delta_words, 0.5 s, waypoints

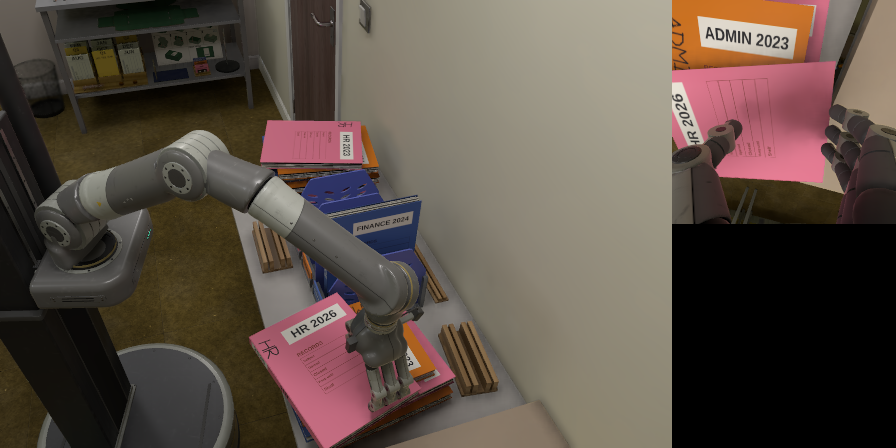R 80 985 648, -5 99 8, 47 10 -88, 114, tips 0 -70 176, 30 68 178, 0 68 179, -30 68 178. Base. Camera 1181, 1 67 74, 100 -1 0

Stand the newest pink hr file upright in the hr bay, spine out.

R left 30 away 80 tipnear 5 cw 21 open 28t500486500i500513500m500513500r500513500 B500500500
